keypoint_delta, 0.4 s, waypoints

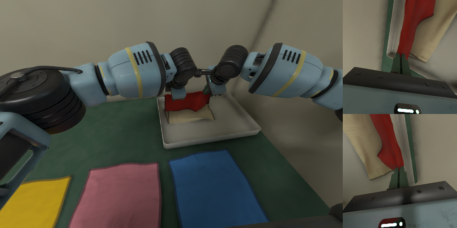R 163 314 467, -10 85 52, -14 -53 84, 2. L 11 316 439, -9 86 51, 16 52 -84, 2. Base. Head -5 45. Camera 441, 0 71 71, 100 0 0

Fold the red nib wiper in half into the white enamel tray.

R503513489501505487502512481 L502513488501505489502511483
